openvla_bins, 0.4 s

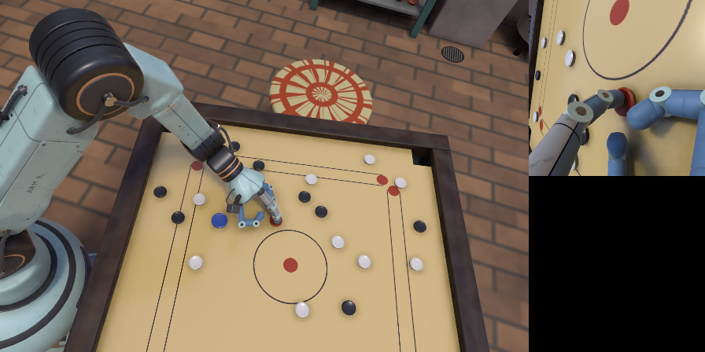R 26 101 849, 63 71 32, -55 11 83, 10, tips 0 0 147, 17 9 109, -16 10 108. Base. Camera 800, 8 -49 -87

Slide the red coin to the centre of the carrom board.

148 181 100 126 144 153 21 128 128 127 128 128 128 128 128 128 128 128 128
